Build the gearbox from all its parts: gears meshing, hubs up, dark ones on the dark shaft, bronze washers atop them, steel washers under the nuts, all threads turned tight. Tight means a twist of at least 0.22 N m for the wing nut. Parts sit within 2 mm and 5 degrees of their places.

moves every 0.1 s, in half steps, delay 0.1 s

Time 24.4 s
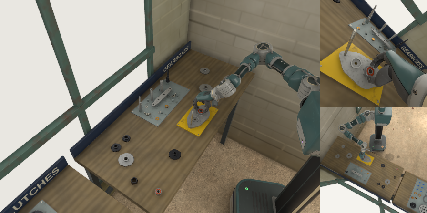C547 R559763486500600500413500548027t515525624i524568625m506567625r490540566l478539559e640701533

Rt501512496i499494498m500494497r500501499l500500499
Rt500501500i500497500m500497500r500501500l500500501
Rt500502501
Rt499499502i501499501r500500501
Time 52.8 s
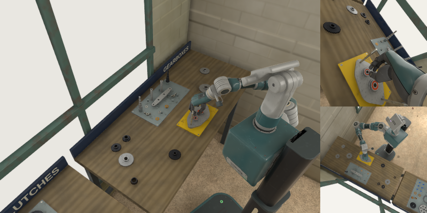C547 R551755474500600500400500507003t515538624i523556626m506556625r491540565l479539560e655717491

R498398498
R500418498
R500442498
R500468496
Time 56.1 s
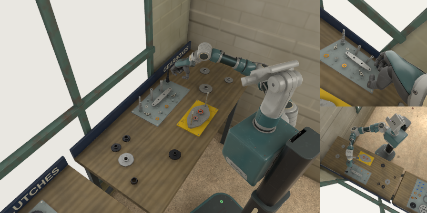C547 R526734523492599492413497549018t517523606i517569608m506544574r491540565l479539560e630710499

R448520601497528504500t499500500i500498500
R453524592497526504500t500504499i501495498m500500498r500500499l500500499
R459530578499522504500t500501500i500499500m500500501r500500501l501500500
R474528552500516504500t501502500i500502500m500500501
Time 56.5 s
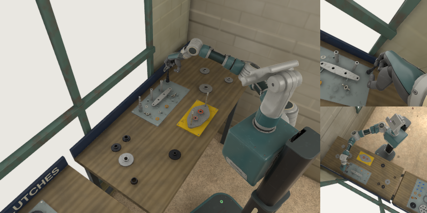C547 R516738544487599490423496564017t516524606i517567607m506544573r491540565l479539559e615709498

R487524524500510502500l500500501
R497514506
hold
hold
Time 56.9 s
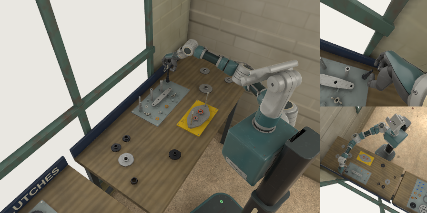C547 R513744551485598490429496570015t517526606i517569607m506544574r491540566l479539560e608709497

hold
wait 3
R497498494
hold
R500498496
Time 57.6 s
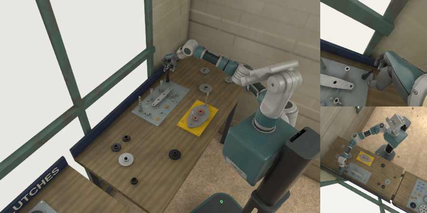C547 R513744551485598491429496570015t517526606i517569607m506544574r491540566l479539560e608709497

hold
hold
hold
hold
hold
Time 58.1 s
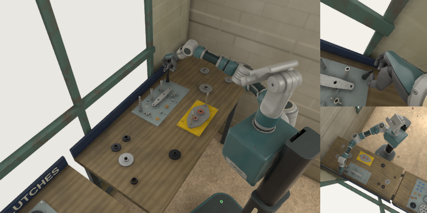C547 R512744551485598491429496570015t517526606i517569607m506544574r491540566l479539560e608709497

R500512498
R498526500
R498544498
R500550498
R502544498
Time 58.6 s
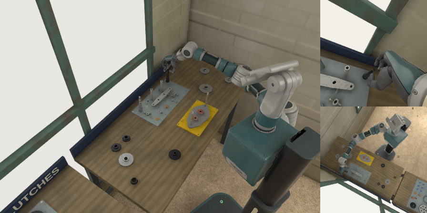C547 R512748552485598491428496570015t517526606i517569607m506544574r491540566l479539560e608712496

R502528498
R500512496
hold
hold
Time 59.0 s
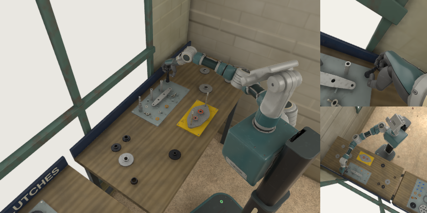C547 R512755552485598491429496570015t517526606i517569607m506544574r491540566l479539560e608715496

hold
Rt500505500i500495500
hold
hold
Ri500495500
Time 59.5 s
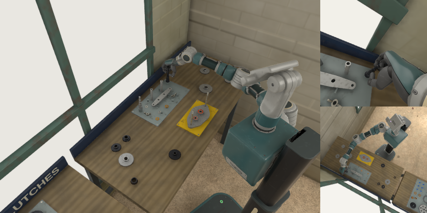C547 R512755552485598491429496570009t517530606i518565608m506544574r491540566l479539560e608715496

hold
Rt500501500i500495500
Rt500502500i501495500
Rt500503500i501495500
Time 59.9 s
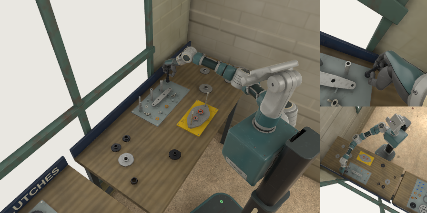C547 R512755552485598491429496570005t517532606i518560608m506544574r491540566l479539560e608715496

Rt500503500i501495500
Rt500499500i500499500
Rt500501499i500498498m500500499r500500499l500500499
Rt501504498i501496497m500500497r500500497l500500497
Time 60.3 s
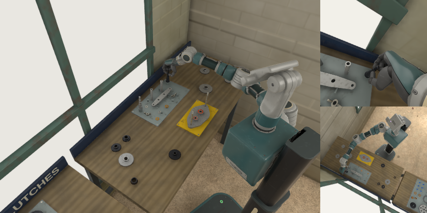C547 R512755552485598491429495570003t517532607i519557608m506544574r491540566l479539560e608715496

Rt501506497i501495497l501500497
Rm500500497r500500497
Rt501506498i501494497m500500497r500500497l501501497
Rm500500497
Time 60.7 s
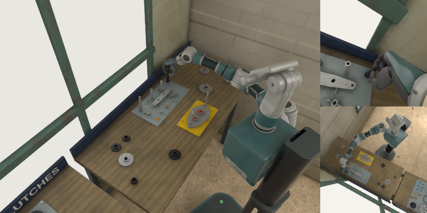C547 R512755552485598491429496570001t518534606i519557608m506544571r491540563l479539557e608715496

Rm500500497r500500497
Rm500500497r499500497l500500498
hold
R500496496m500500497r500501497l500500498
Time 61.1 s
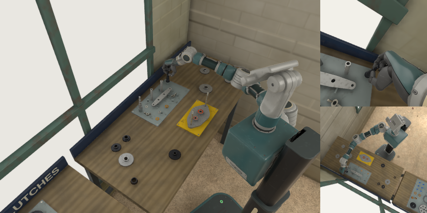C547 R512755552485598491429495570001t518534606i519557608m506544567r490540559l479540554e608715496

R500484496
R501468494m500500497l500501498
R504450487502498502500e511478509
R513444474502494500500m500501498r499501499
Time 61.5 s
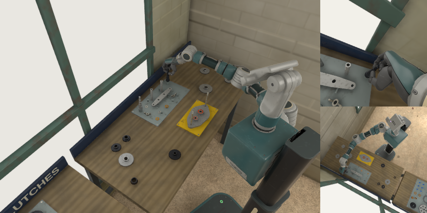C547 R512753552485598491429496570001t518534606i519557608m506544564r491541557l479541552e608714496

R525452444500486500500
R540464414498480500500
R549478395498476500500r500502499
R553482389500476500500
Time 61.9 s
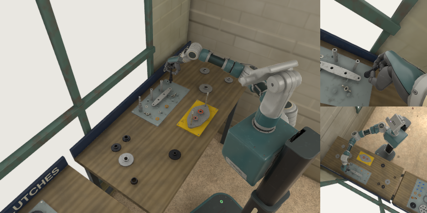C547 R518743540485598490422495562002t518534606i519557608m506545562r490542556l478541551e618712498

R552488387500476500500e578504498
R550490387498474500500
R553492389498474498500
R553494389498474498500
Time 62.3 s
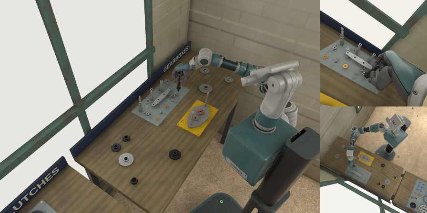C547 R529741518487598488413494548002t518534606i519557608m506545562r490543556l478541551e634714497

R552496387498476500500
R550500387498476500500
R550502387498474500500e555496485
R551506391500474498500e553494485
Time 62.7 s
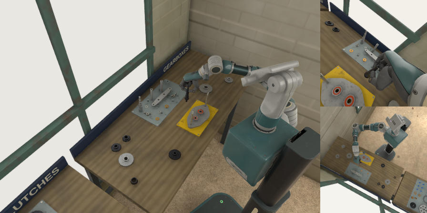C547 R539741496489598485406495534002t518534606i519557608m506545562r490543556l478541551e647714495

R548512397500476498500e549494486
R541516410498480500500
R527520438498486500500
R514520466498492500500
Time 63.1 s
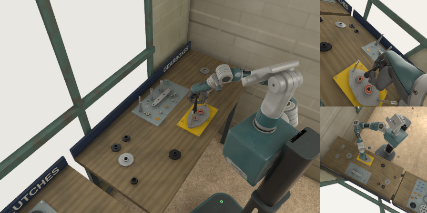C547 R549743477492598484402495519002t518534606i519557608m506545562r490543556l478541551e656713492

R504512487
R501504494
hold
hold
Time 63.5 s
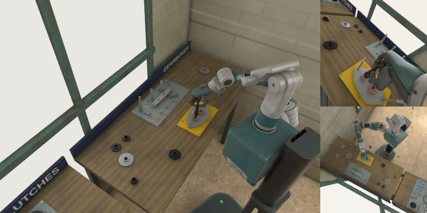C547 R550746474492598483402495517002t518534606i519557608m506545562r490543556l478541551e658714491

hold
hold
hold
R500500500
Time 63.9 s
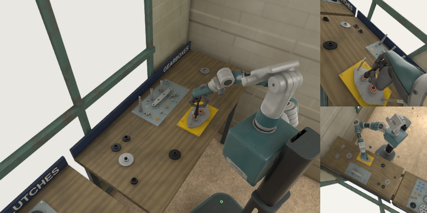C547 R550746474492598483402495517002t518534606i519557608m506545562r490543556l478541551e658714491

hold
hold
hold
hold
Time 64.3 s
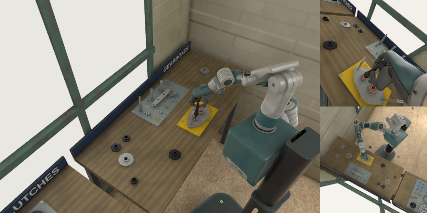C547 R550746475492598483402495517002t518534606i519557608m506545562r490543556l478541551e658714491

hold
hold
R498506496504498498500
R496512497506498497500
R496514497506500499500
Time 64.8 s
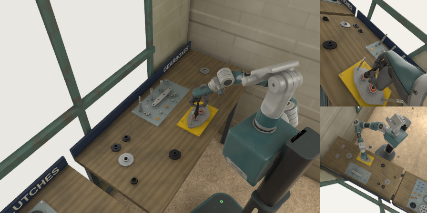C547 R550746475492598483401495516002t518534606i519557608m506545562r490543556l478541551e658714491

R498512498
R500512498
R500510498
hold
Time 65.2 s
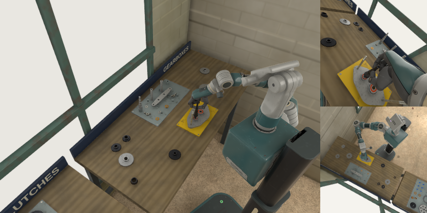C547 R549749475493599486401495516002t518534606i519557608m506545562r490543556l478541551e658716491

R500502496
hold
hold
Rt501510494i501489494m500500501r500500501
R500502498t502517490i503484490m500500502l500500501
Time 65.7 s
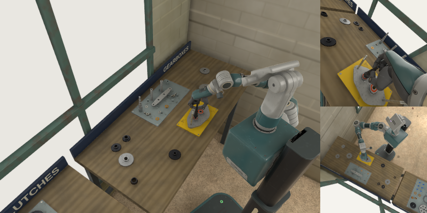C547 R550750475493599486401495516002t518534606i519557608m506545562r490543556l478541551e658716491

R500508498t502518489i504483489m500500501
R500516496t502519489i504482489l500501500
R500524496r500500499
R500528496m500500499
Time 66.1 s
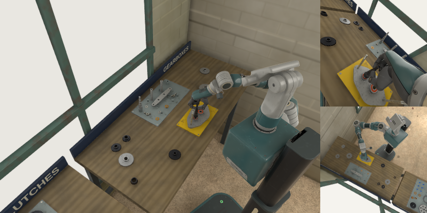C547 R549751475492599486401495516002t518534606i518557608m506545564r490543557l478542552e658716490

R500530498
R500526496
R500518496
hold
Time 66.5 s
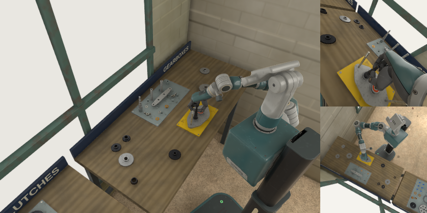C547 R549755475492599486401495516001t518534606i518557608m506545563r490543556l478542551e658718490

hold
Rt501510495i502490495
Rt500500501i500499500
Rt500499500i500501500
R500512496t500498500i500502500
Rt500497501i500502500
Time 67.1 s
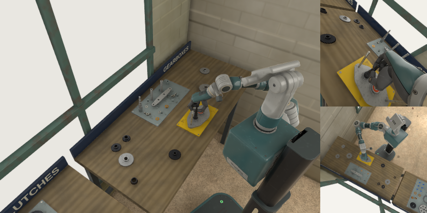C547 R549755475492599486401495516002t518534605i518557608m506545563r490543556l478542551e658718490

Rt500496501i499503500
Rt500491504i499508500m500499504r500499504l501498502
Ri499507500m500498507l500499503
Rt499496500m500498508r500498507l501498505
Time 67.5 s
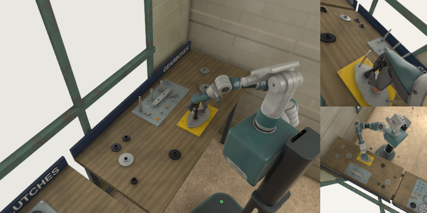C547 R549757475493599486401495516009t518529606i518562608m506544563r490543557l478542552e658719490

Rt500502499i500501500m500500506l500499503
Rm500501505r500501503
Rr500500502l500500502
Rr500500502
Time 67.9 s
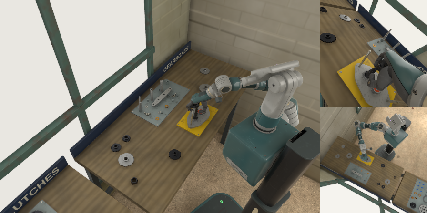C547 R549757475493599486401495516013t517527607i517567608m506543572r490541563l478540556e658719490

Rr500499502
Rl500500501
R500496498t499496500i499503500l500500501
R500484498t499491502i499508500
R500466496t499492501
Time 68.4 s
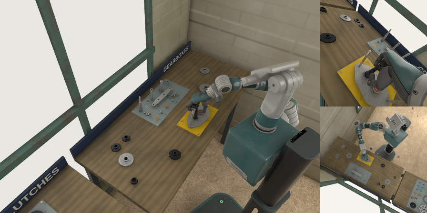C547 R549756475493599486401495516015t517526606i517568608m506544574r490541566l478540558e658719490

R497438494t499495500l501499501
R493420489498500500500
R474424469498498498500
R455444445496498499500t500500499
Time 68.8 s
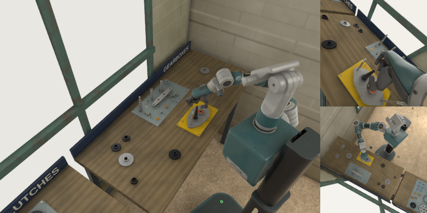C547 R549744474492599485401495516025t516519607i516574608m506544574r490541566l479539559e656715491

R436470423496496499500e406504526
R429488414494498499500
R426502408494498499500
R424508409494498501500
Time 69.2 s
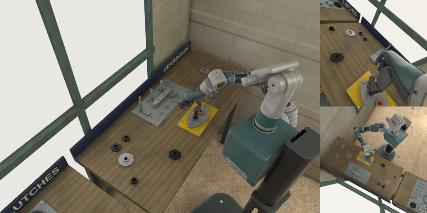C547 R536739459494598482401497515025t516520606i516574608m506544574r490541566l479539559e639715496

R424514409496496500500
R426516408496496500500
R426520410496498500500
R426524410494498501500
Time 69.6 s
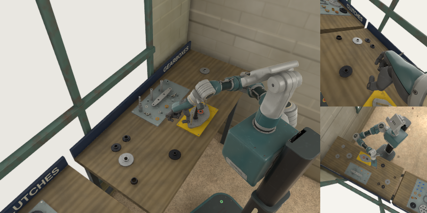C547 R521741441495597478401498512025t516520606i516574608m506544574r490541566l479539559e615720495

R426526410494498499500
R428526410496498499500
R429528412496498500500e411516453
R429530412494498501500
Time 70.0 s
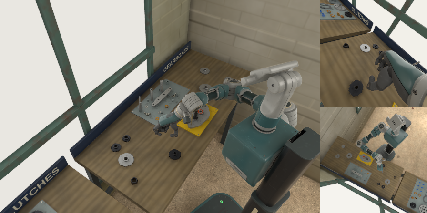C547 R507746424496597475401499511025t516520606i516574608m506544574r490541566l479539559e594725488

R427532412494498501500
R429534412494498501500
R429536412496498500500e426500441
R429536414496498500500e425468451
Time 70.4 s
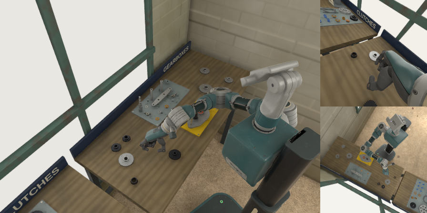C547 R492753406497596471400500509025t516520606i516574608m506544574r490541566l479539559e578729476

R429536416496498500500e427460451
R432540420494498501500e438484439
R438542425494498501500e451508432
R448542438496498500500
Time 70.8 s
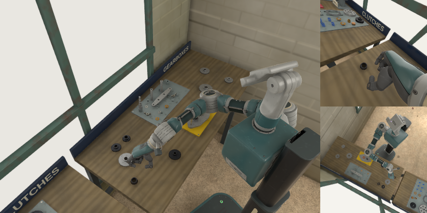C547 R478761390498595468400501508025t516520606i516574608m506544574r490541566l479539559e564724465

R467536460
R486530482498500502500
R498516496
hold
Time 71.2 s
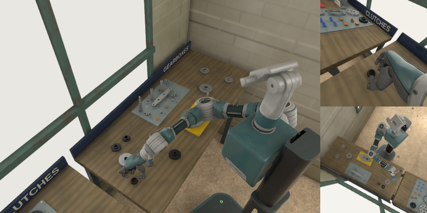C547 R472767382498594466400501507025t516520606i516574608m506544574r490541566l479539559e558727455

hold
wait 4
R504498501
hold
hold
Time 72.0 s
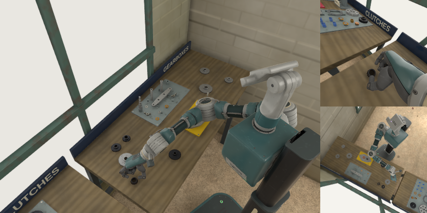C547 R472768383498594466400500507025t516520606i516574608m506544574r490541566l479539559e559728455

hold
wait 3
R502514498
R501530496
R501536496
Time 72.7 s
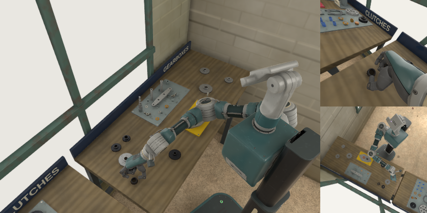C547 R472769383498594466400500507025t516520606i516574608m506544574r490541566l479539559e559728455

R502528498
R502516500
hold
hold
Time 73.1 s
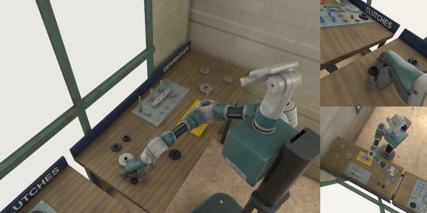C547 R472774382498594466400500507025t516520606i516574608m506544574r490541566l479539559e560731454

hold
Rt501504500i501495500
hold
Ri500495500
Ri500495500
Rt500502500i500495500
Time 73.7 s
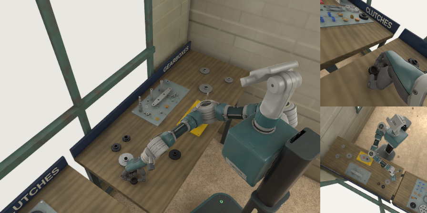C547 R472774383498594466400500507019t517523606i517570608m506544574r490541566l479539559e560731454

Rt500503500i501495500
Rt500503500i501495500
Rt499500500i500499499
Rt500503499i500496498m500500499r500500499l500500499
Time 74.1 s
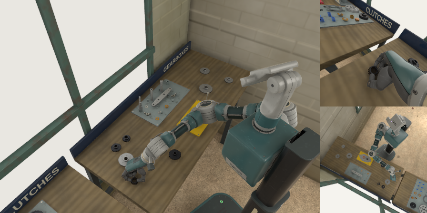C547 R472774383498594466400500507014t517525606i518565608m506544574r490541566l479539559e560731454

Rt501506498i501494497m500500497r500500497l500500497
Rt501507498i502493497l501500497
Rt501507497i502491496m500500497r500500497
Rt500508497m500500497r500500497l501501498
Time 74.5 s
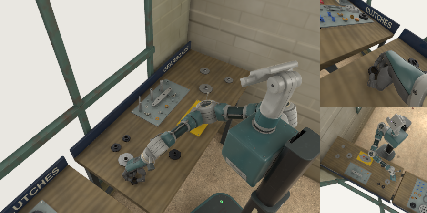C547 R472774383498594466400500507013t518526606i518565608m506544572r490540563l479539557e560731454

Ri501490496m500500497l500500498
Rm500500497r500500497l500500498
R502496500m500500497l500500498
R502484500m500500497r499500497l500501498
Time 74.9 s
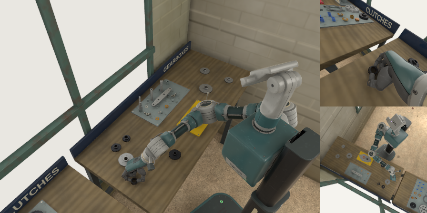C547 R472774382498594466400500507013t518527607i518565608m506544568r491540560l479539555e560731454

R504470503
R519450522m500500497r500501498l500501498e506474533
R538438544
R557434566
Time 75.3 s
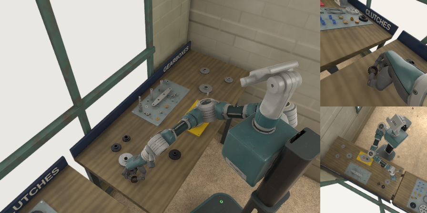C547 R473769384498594466400500507013t518527607i517565608m506544565r490540558l479540552e560729456

R568442574t499507497m500501499r499501499l500501499e553472582
R573448582500502498500e561462587
R573452582e569464584
R575458583r500502499e576470577
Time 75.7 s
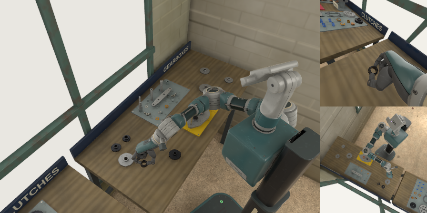C547 R485757398497594466400500508013t518527607i517565608m506544563r490542556l478541551e570723472

R575462585500500500500e586476572
R575462585500502500500e591476565
R575464585e596476559
R575466585
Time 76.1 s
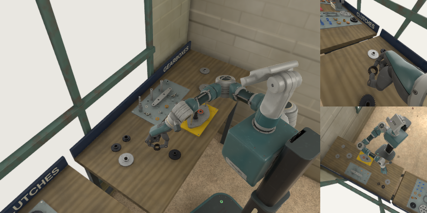C547 R500749415496594466400499509013t518527607i517565608m506545563r490543556l478542551e586717487

R573468586500500498500
R573470586
R573472586500502498500
R575474585
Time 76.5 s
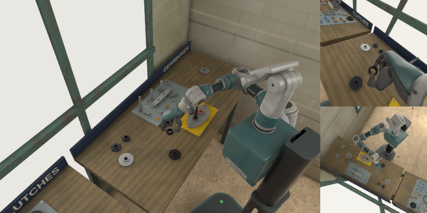C547 R515743433497594466400500510013t518527607i517565608m506545563r490543556l478542551e607713496

R575476585e617474514
R575480587e620476505
R575480587e614476496
R575486587500502500500
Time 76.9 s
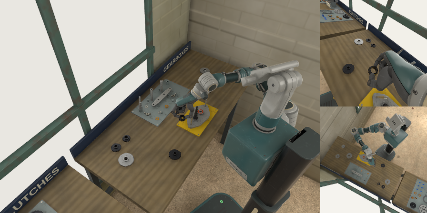C547 R530738451496594466401500511013t518527607i517565608m506545563r490543556l478542551e631708499

R573492586
R568504578
R559512567
R538522544
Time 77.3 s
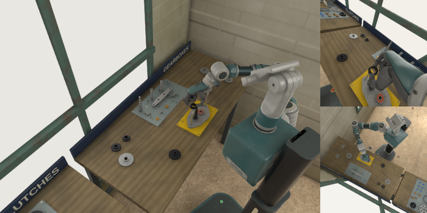C547 R545736468495594466401499512013t518527607i517565608m506545563r490543556l478542551e652706495

R519524520
R504518501
R500506498
hold
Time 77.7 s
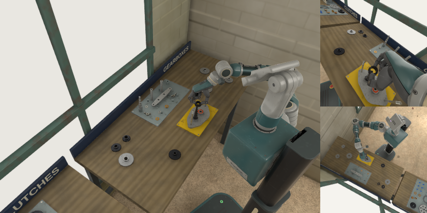C547 R550741474496594465401500511013t518527607i517565608m506545563r490543556l478542551e658707493

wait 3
R497500494
R495500495
hold
hold
